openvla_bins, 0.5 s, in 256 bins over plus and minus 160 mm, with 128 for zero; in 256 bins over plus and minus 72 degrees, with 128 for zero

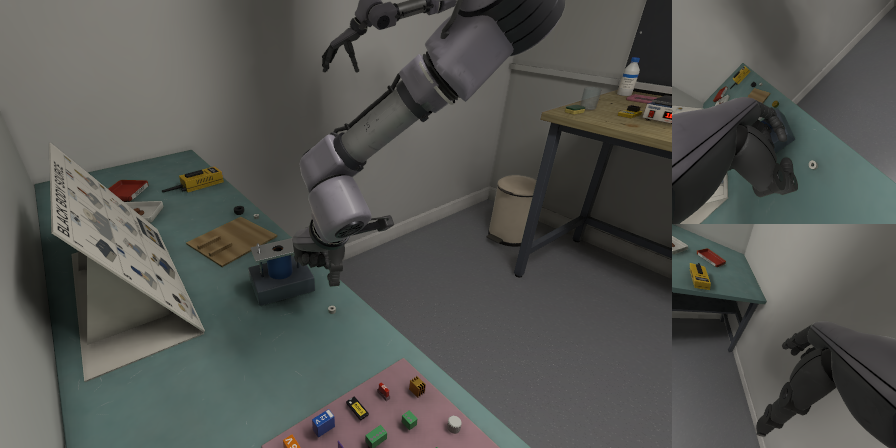R 18 -563 1484, 2 86 51, -97 -11 23, 96, tips 15 -12 123, 26 105 124, 5 106 125, -16 106 122, -40 102 103. L -17 96 770, 1 86 51, 38 46 -80, 13, tips 15 -25 108, 22 -64 109, 5 -44 74, -11 -40 66, -27 -38 59. Base. Camera 564, -2 -86 -51

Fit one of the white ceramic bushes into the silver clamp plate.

128 128 128 128 128 128 255 128 128 128 128 128 128 128 128 128 128 128 128 128 128 128 130 156 144 128 128 128 36 128 126 128 128 127 128 128 128 128 128 128 127 128 128 128 128 128 128
